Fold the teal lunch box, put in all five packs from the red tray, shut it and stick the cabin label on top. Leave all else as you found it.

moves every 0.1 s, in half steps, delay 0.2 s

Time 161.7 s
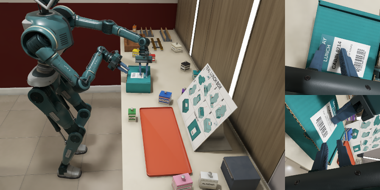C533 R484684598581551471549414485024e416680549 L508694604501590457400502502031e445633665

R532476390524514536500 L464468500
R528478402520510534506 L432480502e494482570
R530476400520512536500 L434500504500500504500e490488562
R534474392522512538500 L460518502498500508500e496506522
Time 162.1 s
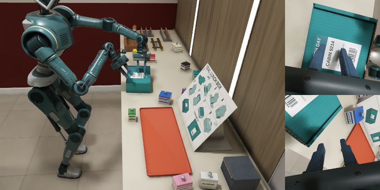C533 R489679573560576477568436465038e417679537 L502689604500591458400500501031e445630671

R526480416518508528500 L484530498
R510490462508504512500 L496532500500500504500
L498526502
hold
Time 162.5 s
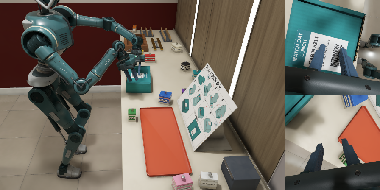C533 R494674554540591485578458453040e422672531 L495693604497590457400497501031e444631679

L500516502502500494500
L500516502502500482500
L498514502500500482500
hold
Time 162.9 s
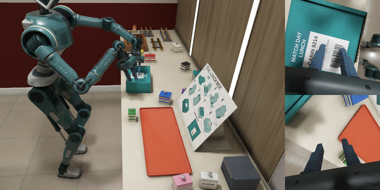C533 R494674554540591485577458452040e422671531 L495694604500590457400501501030e444632679

hold
hold
hold
R504500500
R506502500
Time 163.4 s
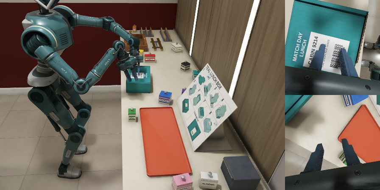C533 R494674554540590485577458453040e422671531 L495694604506590457400507501031e443631683

hold
hold
L498506504
L498462512504496508500
L494416528506488516507e502450516
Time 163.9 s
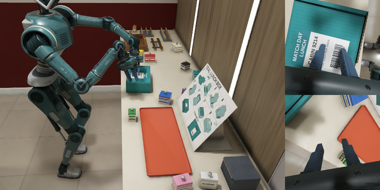C533 R494674554540590485577458453040e423671531 L495694604506590456400507501031e443632683

L488412566506472516500e490442552
L480446606510456514512e470454588
L478466626512446512500e460462598
L474474630512444512505e452466592
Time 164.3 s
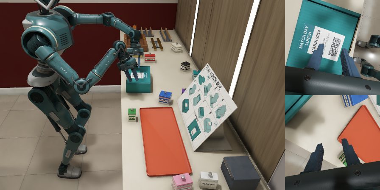C533 R495674554540591485577458452040e423671531 L493681611502592460400498490038e442624688

R500500498 L464478626512444514500e444470588
L452484622512442514500e438472582
L430494610514440514500e430478580
L408502594514442514500
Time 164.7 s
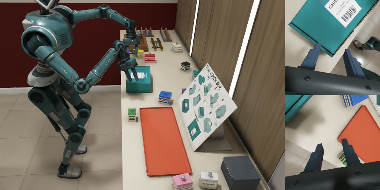C533 R495674554540591485577458453040e423671531 L487675638508595470413492451049e432616709

L396506588514442514500
L392508588512442514500
L392510588512440514500
L392508586514440514500
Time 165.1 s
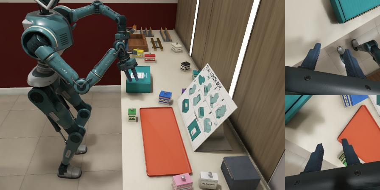C533 R495674554540591485577458453040e423671531 L469674660509598484443492418049e416613725

L392508584514442514500
L400508578512448514500
L436504550508466510500
hold
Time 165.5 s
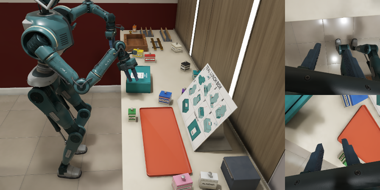C533 R495674554540591485577458453040e423671531 L446676678504600496484497401049e395615737

hold
L500502500
B501500500
B509500500
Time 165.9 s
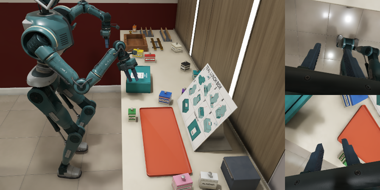C533 R495674554540591485577458452040e423671531 L438676684500600500499500400049e388617739

B524500500
B539499500
B550499500
B554500500
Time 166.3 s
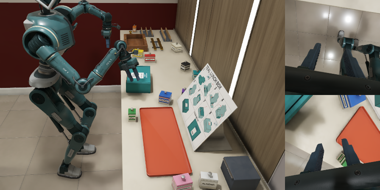C533 R498674554540590485577458453040e427671531 L442676685500600500499500400049e392617739

B552500501
B543500501
B528500500
B512500500
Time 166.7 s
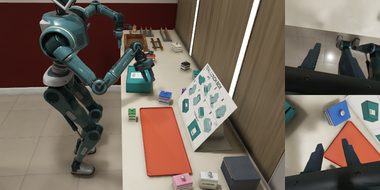C533 R522674554540591485577458453040e449671531 L465676684500600500499500400049e414617739

L496498500
hold
hold
hold
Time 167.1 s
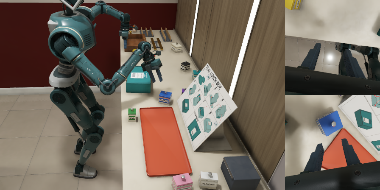C533 R529674554540591485578458453040e457671531 L472676684500600500499500400049e422617739

hold
hold
R552494510494482480488
R604488522486462460476
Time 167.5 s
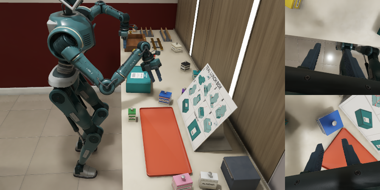C533 R529674554540591485577458453040e457671531 L472676684500600500499500400049e421617739

R620486526484456454500
R620484528484454452481
R618482528484454452500
R612484526486458454492
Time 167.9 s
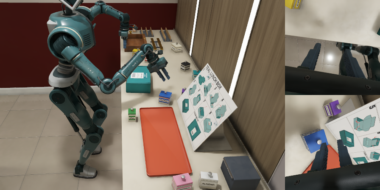C533 R546672558562578489574438473017e458669529 L472676684500600500499500400049e421617739

R594492522490468464500
R576504516494478476500
R564516512496488488500
R558528506
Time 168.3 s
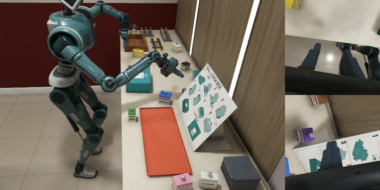C533 R570669563584554503554416500000e461666528 L472676684500600500499500400049e421617739

R558532506
R554530502
R534518492
R512506480
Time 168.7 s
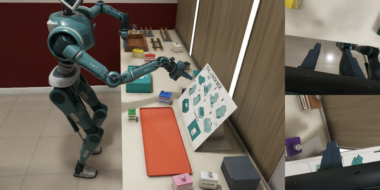C533 R583675564586550506550414504000e466661534 L472676684500600500499500400049e421617739

R504502472
R502500472
R502500472
R502500472
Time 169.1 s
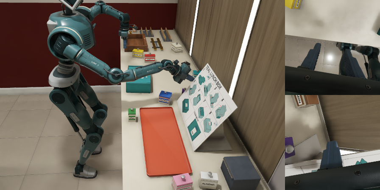C533 R588677561586550506550413504000e468658536 L472676684500600500499500400049e421617739

R502500472
R502500472
R502500474
R502500476
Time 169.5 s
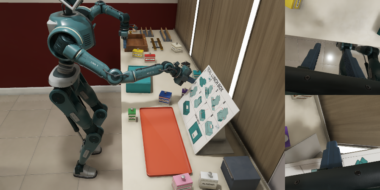C533 R588677555586550506550413504000e468657532 L472676684500600500499500400049e421617739

R502500484
hold
hold
hold
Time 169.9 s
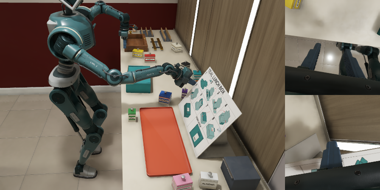C533 R588677550586550506550413504000e468657530 L472676684500600500499500400049e421617739

hold
R498500500
hold
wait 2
R482492508
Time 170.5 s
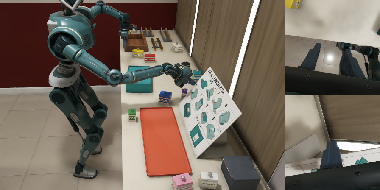C533 R588677550586550506550413504000e468657530 L472676684500600500499500400049e421617739

R460480516
R430462510502500500500
R406452498504502504514
R388460484508510514511e450532448
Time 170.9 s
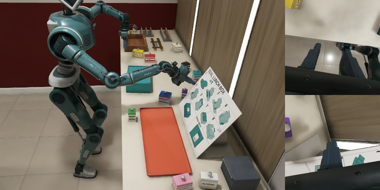C533 R584675552586550506550413504000e465660527 L472676684500600500499500400049e421617739

R380476476512516522523
R376488470516522530500
R378494468520524534519
R374496466522526536500
